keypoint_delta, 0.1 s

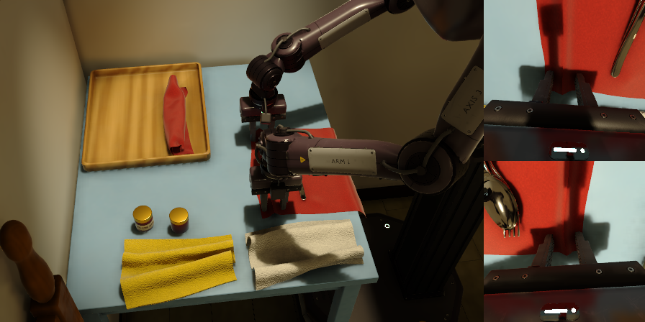R 52 1026 988, -1 100 0, -99 -1 -12, 33. L 75 1026 761, 0 100 0, 99 0 12, 34. Base. Camera 1039, 0 75 66, 100 0 0

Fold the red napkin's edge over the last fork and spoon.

R501503500497499499506500500 L502503500495499498504499499 B500500500
